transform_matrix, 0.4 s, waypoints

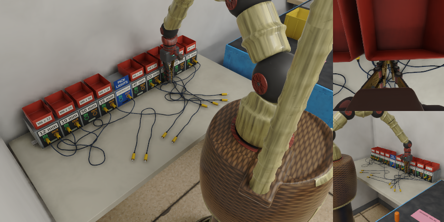R 613 -363 53, 0 0 -100, -23 -97 0, 11. Base. Camera -44 602 883, 43 -60 -68, -82 -57 -2
matrix: 0.973 -0.229 0.004 0.613 -0.229 -0.973 -0.002 -0.363 0.005 0.001 -1.000 0.053; gripper: 0.011
base: 0.000 0.000 0.000

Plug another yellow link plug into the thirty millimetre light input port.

matrix: 0.977 -0.212 -0.009 0.627 -0.212 -0.977 0.002 -0.367 -0.009 0.000 -1.000 0.053; gripper: 0.000
